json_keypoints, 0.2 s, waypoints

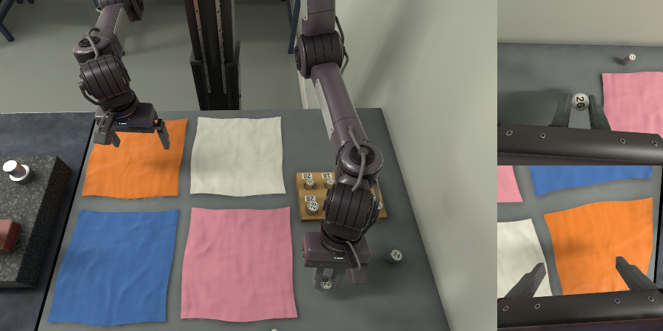R 339 -121 1023, 0 0 -100, 0 -100 0, 110. L 625 305 980, 42 -1 -91, 0 -100 1, 25. Base. Camera 727 151 1626, -49 -2 -87, -5 100 1
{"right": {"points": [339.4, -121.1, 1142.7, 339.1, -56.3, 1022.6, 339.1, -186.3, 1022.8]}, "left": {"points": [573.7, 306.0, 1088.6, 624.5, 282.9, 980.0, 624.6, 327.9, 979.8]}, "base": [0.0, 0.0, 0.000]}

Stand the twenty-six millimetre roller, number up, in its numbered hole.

{"right": {"points": [339.0, -121.3, 1142.8, 338.8, -56.5, 1022.7, 338.8, -186.5, 1022.9]}, "left": {"points": [546.7, 312.3, 1101.6, 597.3, 295.6, 992.9, 597.4, 327.7, 992.8]}, "base": [0.1, 0.0, 0.000]}
